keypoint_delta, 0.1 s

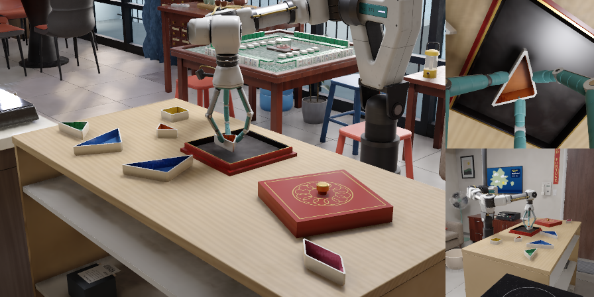R 9 596 1699, 1 100 1, 81 -1 59, 34, tips 0 -22 198, 20 13 199, -21 12 199. Base. Camera 652, 0 35 94, 100 1 0

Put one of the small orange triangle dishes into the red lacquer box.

R500514500489500493508500507t500541483i451468470m549467470 B500500500
